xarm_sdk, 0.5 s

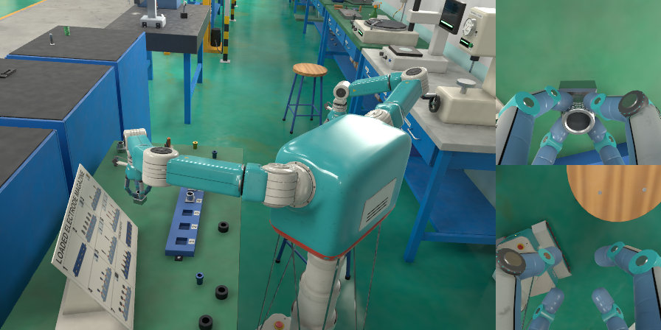R 331 -514 116, 0 1 -100, -92 -40 0, 42, tips 0 -28 123, 28 0 123, 0 27 123, -28 0 123. L 580 342 73, 1 0 -100, 93 -36 1, 19, tips 0 15 122, 16 0 122, 0 -17 122, -16 0 122. Base. Camera -486 1023 936, 56 -66 -51, -73 -68 7
right.set_servo_cartesian([330.5, -513.9, 116.1, -179.7, 0.7, -66.2])
right.set_gripper_position(282)
right.move_thumb(0.0, -27.9, 123.5)
right.move_index(27.6, 0.0, 123.1)
right.move_middle(0.0, 27.2, 122.8)
right.move_ring(-27.8, 0.0, 122.8)
left.set_servo_cartesian([580.0, 342.1, 72.8, 179.5, -0.1, 68.7])
left.set_gripper_position(126)
left.move_thumb(0.0, 15.3, 122.0)
left.move_index(15.7, 0.0, 121.8)
left.move_middle(0.0, -16.8, 122.2)
left.move_ring(-16.5, 0.0, 122.0)
base.move(0.0, 0.0, 0.0)

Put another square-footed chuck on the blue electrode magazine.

right.set_servo_cartesian([330.1, -514.3, 115.9, -179.7, 0.7, -66.2])
right.move_thumb(0.0, -27.4, 123.0)
right.move_index(27.5, 0.0, 123.1)
right.move_middle(0.0, 27.1, 122.8)
right.move_ring(-27.9, 0.0, 122.7)
left.set_servo_cartesian([543.1, 223.6, 109.1, 179.5, -0.2, 46.4])
left.set_gripper_position(25)
left.move_thumb(0.0, -11.6, 102.0)
left.move_index(-20.5, 0.0, 90.7)
left.move_middle(0.0, 21.2, 90.1)
left.move_ring(20.7, 0.0, 89.9)
base.move(-0.3, 0.0, 0.0)
